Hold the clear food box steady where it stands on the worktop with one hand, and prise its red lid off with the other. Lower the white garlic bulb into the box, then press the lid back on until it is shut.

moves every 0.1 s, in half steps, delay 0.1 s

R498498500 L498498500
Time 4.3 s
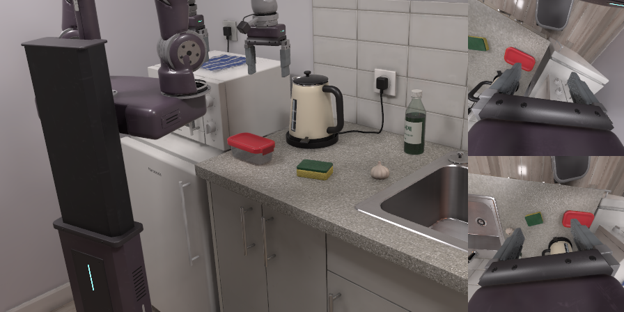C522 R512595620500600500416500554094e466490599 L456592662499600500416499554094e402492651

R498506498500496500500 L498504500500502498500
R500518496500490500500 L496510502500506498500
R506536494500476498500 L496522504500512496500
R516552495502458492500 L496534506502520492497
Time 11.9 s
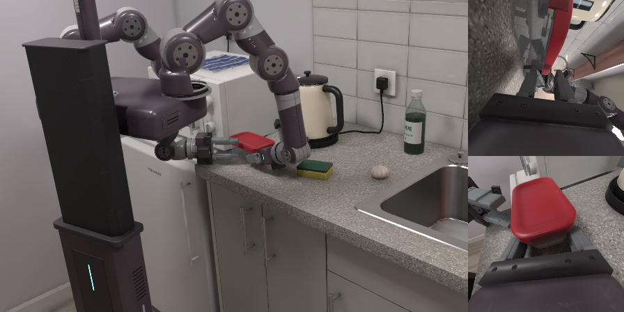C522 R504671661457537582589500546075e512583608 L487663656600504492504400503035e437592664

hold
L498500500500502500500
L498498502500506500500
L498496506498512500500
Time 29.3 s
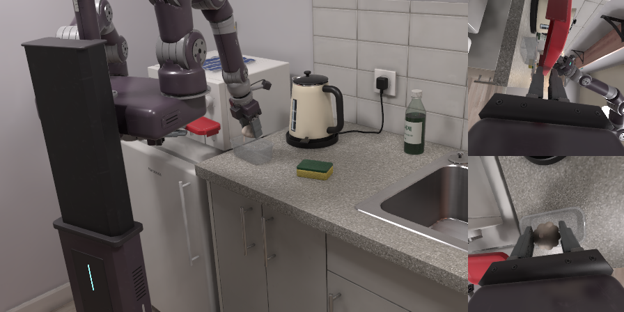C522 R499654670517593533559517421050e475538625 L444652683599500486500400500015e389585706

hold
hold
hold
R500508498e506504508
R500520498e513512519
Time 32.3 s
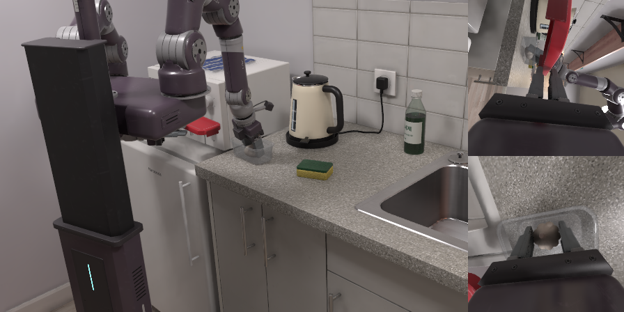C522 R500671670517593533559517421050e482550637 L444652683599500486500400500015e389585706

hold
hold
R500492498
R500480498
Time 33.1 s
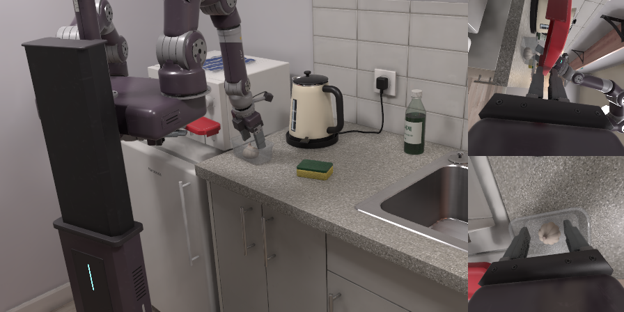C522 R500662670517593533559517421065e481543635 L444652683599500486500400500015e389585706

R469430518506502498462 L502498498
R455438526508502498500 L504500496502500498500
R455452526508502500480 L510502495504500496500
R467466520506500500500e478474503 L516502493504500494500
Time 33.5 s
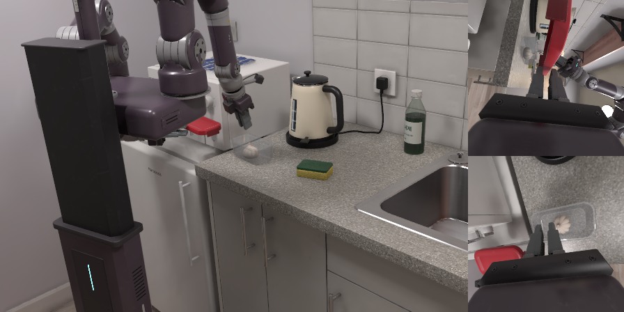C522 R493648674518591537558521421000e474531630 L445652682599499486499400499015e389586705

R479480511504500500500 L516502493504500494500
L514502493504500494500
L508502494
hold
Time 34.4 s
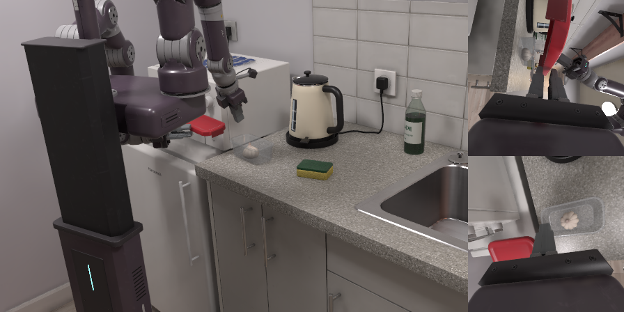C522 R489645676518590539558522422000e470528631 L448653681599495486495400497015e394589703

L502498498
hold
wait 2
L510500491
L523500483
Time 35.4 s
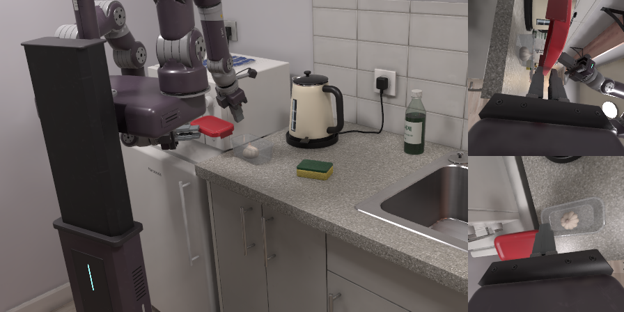C522 R489645676519590539558522422000e470528631 L457654677599495485494400497015e407590698

L593502441
L589502440500498498500
L575504448
L554508457
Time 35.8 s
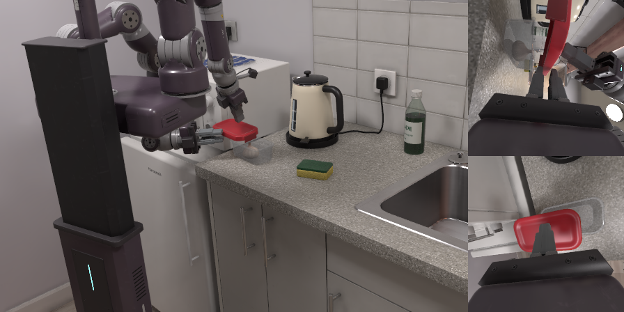C522 R489645676518590539558522422000e470528631 L477655665599495486494400496015e428590680

L534510470
L519508479
L507504486
L502502492
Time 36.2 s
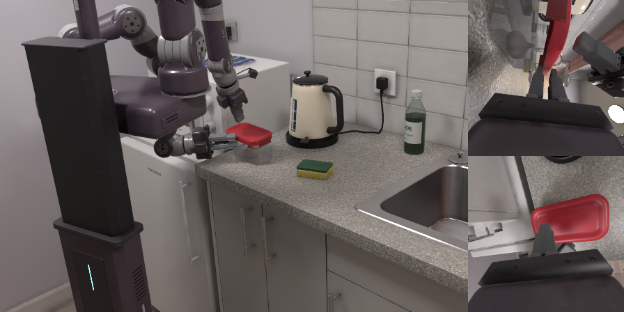C522 R489645676518590540558523422000e470528631 L485657659599494486494400496015e434592670

hold
hold
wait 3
L496498498
hold
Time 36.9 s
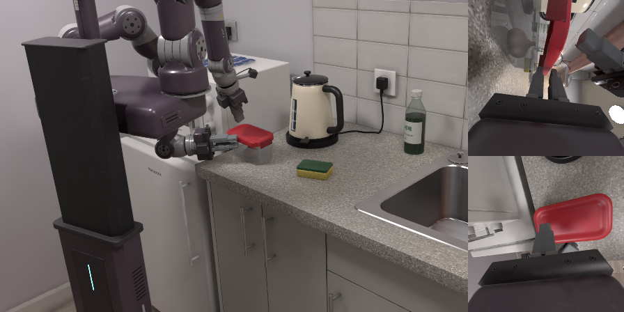C522 R489645676518590540558523422000e470528631 L486658658599495486494400496015e435592669

hold
L498498500
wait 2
L498500500
L498504502500502502500
L498506500
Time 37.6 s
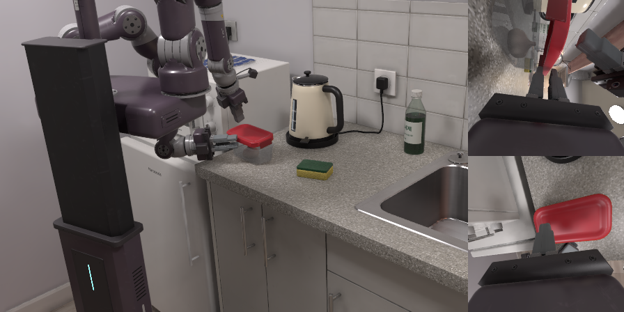C522 R489645676518590540558523422000e470528631 L486658658599495486494400496015e434593669

L498508498
L500506496
L502504494
L502502492
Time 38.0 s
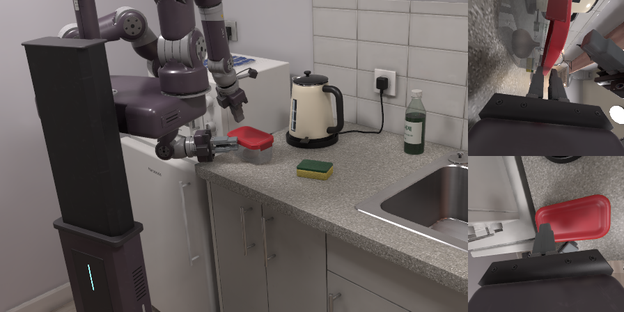C522 R489645676518590540558523422000e470528631 L486660658599496485495400496015e434594669

L502500494
L500498496
L498498498
L498500500
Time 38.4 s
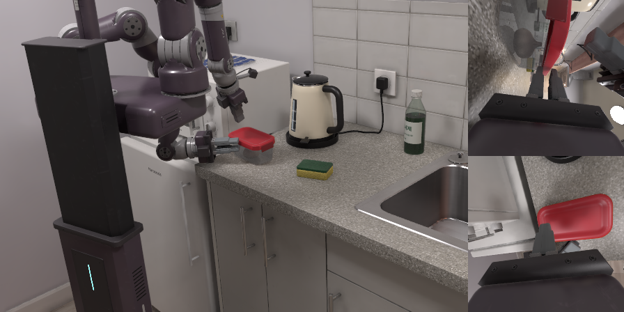C522 R489645676518590540558523422000e470528631 L487660657599496485495400496015e435594668

hold
L498502502
L500504502
L502504502
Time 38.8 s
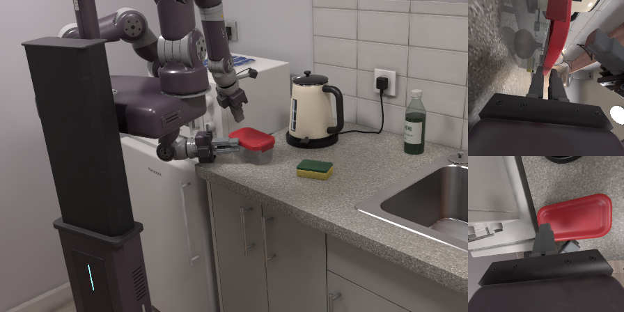C522 R489645676518590540558523422000e470528631 L487661657599495485495400496015e434595668

L502500502498500502500
L500498500498500504500
L500498500498500506500
L500498500496500506500
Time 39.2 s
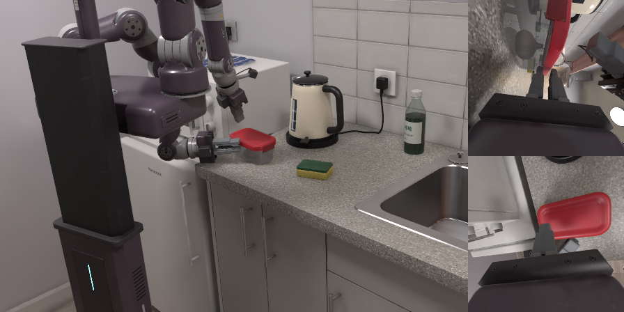C522 R489645676518590540558523422000e470528631 L488661658599497485497400497015e435594669

L500496502496500506500
L500498500
hold
hold
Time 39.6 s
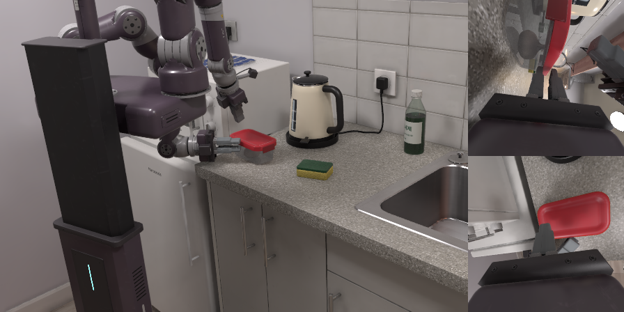C522 R489645676518590540558523422000e470528631 L488661658599500485500400500015e435592669

hold
hold
hold
hold
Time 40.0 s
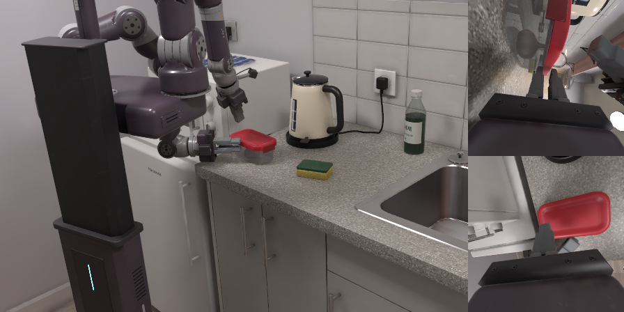C522 R489645676518590540558523422000e470528631 L488661658599500485500400500015e435592669

hold
R506502496 L498500498
R516506493 L498502498
R531512488
R541516482 L498502498500500500519
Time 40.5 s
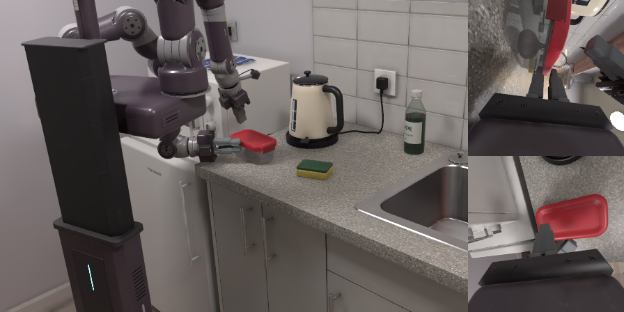C522 R492646675518590540558523422000e472528630 L488661658599500485500400500015e435593669

R541520482
R533524486
R520528491 L494498498
R508532494 L490498495
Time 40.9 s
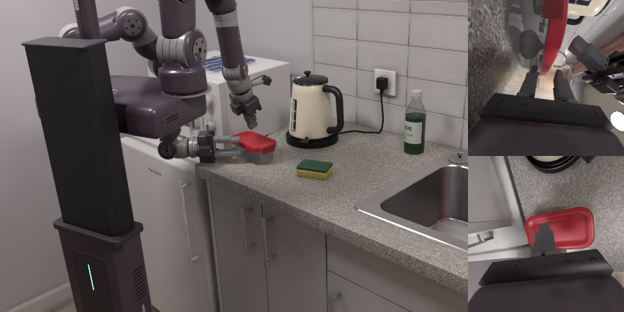C522 R500651673518590540558523422000e478532631 L488662658599500485500400500034e435593669

R500528498 L488498491
R498520498 L488498491
R496516498
R496514498 L496498498
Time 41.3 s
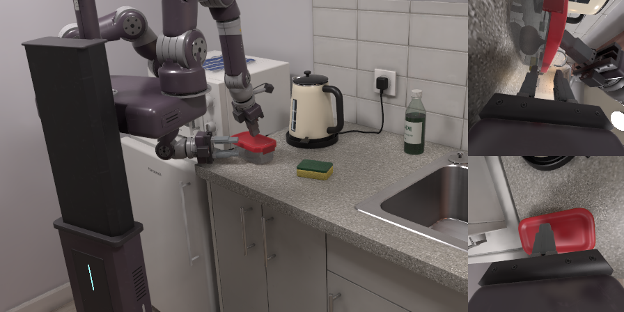C522 R501657672518590539558523422000e480538633 L486662657599501485500400500034e435593668

R498514500
R498516500
R498518498
R498522498
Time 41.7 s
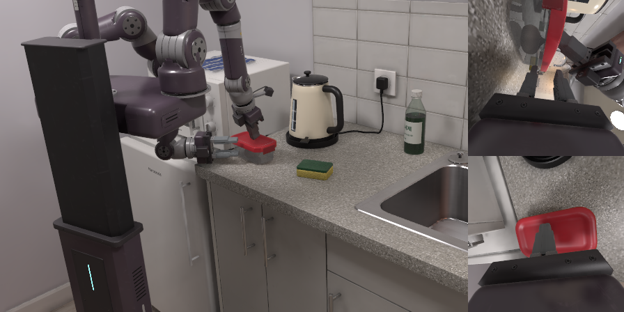C522 R501659672519590540558523422000e481540634 L486662656599500485500400500034e435593668

hold
hold
R498514498
R498502498 L500498502
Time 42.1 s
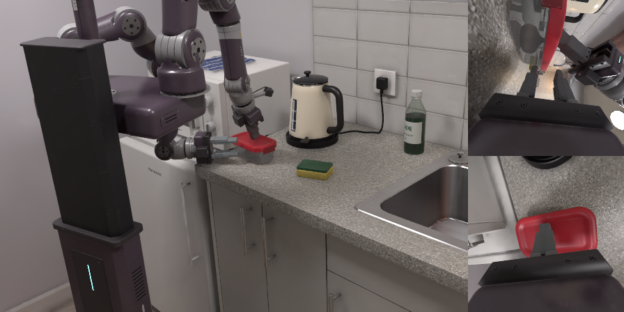C522 R501659672519589541558523422000e481541634 L486662656599500485500400500034e435593668

R498490498 L488494503
R498472498498498500525 L472488505500500500522
R498442492 L451478516
R499420480500500500540 L435466527500500500540
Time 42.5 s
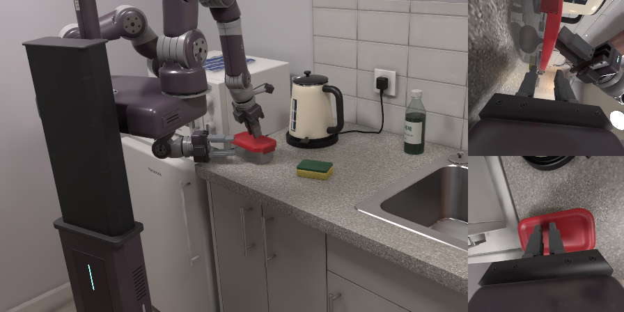C522 R501655672518590539559522422025e480538633 L482660658599501485501400500052e434592669

R502414470500500500540 L430460534500500500528
R504420464500500500539 L434460539500500498518
R504438468 L450468532
R503460480 L469480518
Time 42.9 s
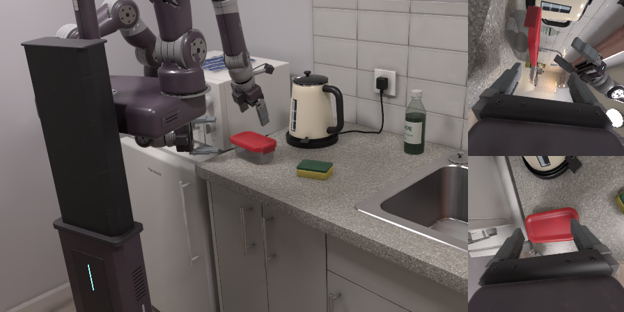C522 R502638666518590540559523422094e478523624 L469652665599501486501400500094e425586683

R503480488 L484490509
R500492494
L498498500500500500500
hold
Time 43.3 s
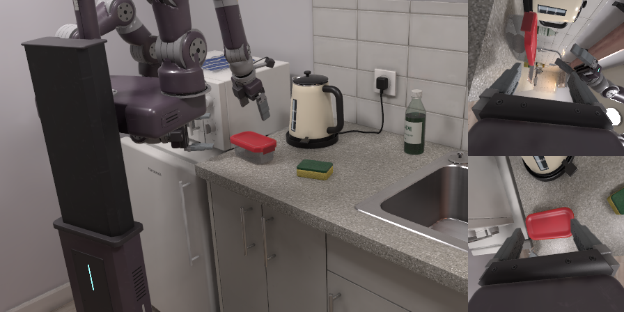C522 R502634664518590540559522422094e477518621 L466650667599500486500400500094e421584688

L498498498
hold
hold
R496498498
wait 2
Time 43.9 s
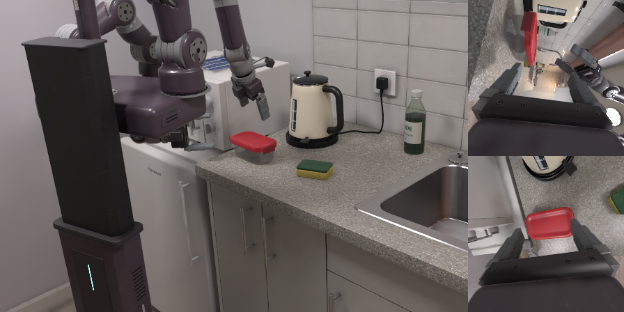C522 R502634664518590540559522422094e477518621 L466650667599500486500400500094e421584687

hold
hold
hold
hold
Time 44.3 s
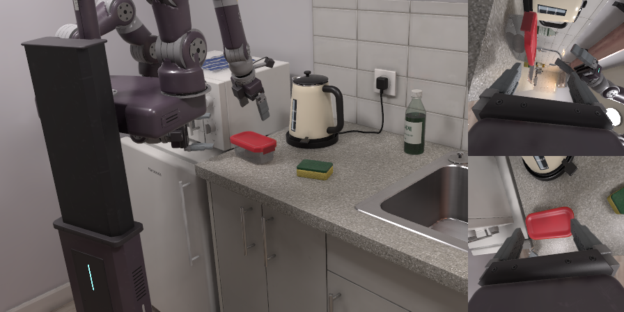C522 R502634664518590540559522422094e477518621 L466650667599500486500400500094e421584687

hold
hold
hold
hold
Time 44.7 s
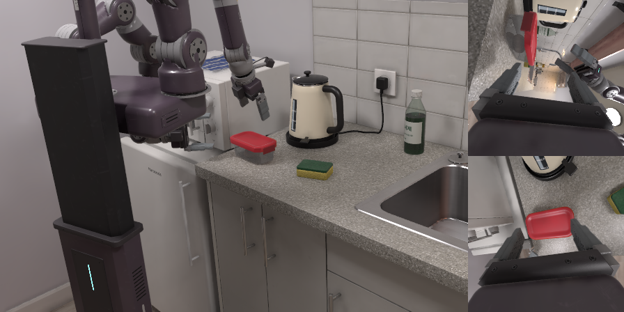C522 R502634664518590540559522422094e477518621 L466650667599500486500400500094e421584687

done
